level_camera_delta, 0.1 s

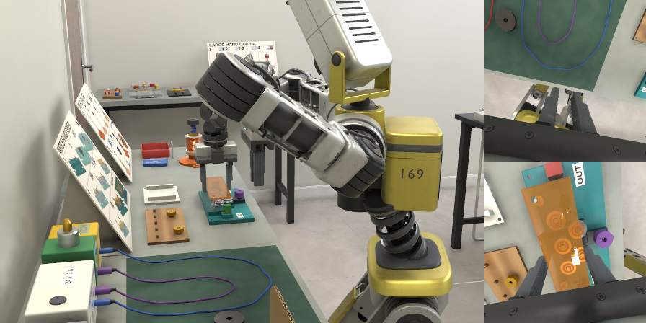R -77 526 1585, 0 100 0, 98 0 18, 57. L 26 381 1202, 0 100 0, -18 0 98, 21. Base. Camera 1413, 0 28 96, 100 1 0

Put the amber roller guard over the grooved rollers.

R501505499500500500490 L500500500 B500500500
